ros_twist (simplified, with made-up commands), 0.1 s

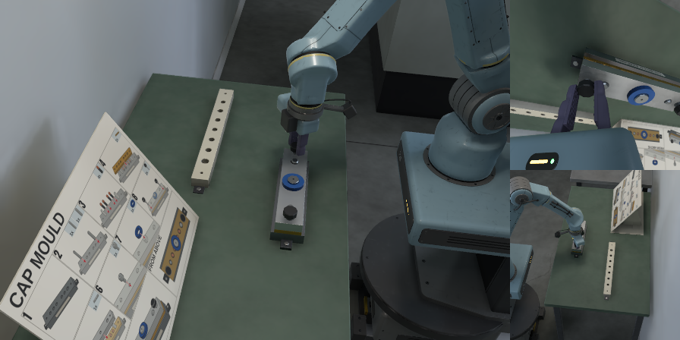R 444 161 74, 0 0 -100, -51 86 0, 24. Camera 470 983 724, 6 -75 -66, -99 -12 5

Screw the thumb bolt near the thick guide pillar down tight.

twist: {linear: {x: 0.027, y: 0.002, z: 0.000}, angular: {x: 0.00, y: -0.01, z: -2.21}}
gripper: {position: 0.000}
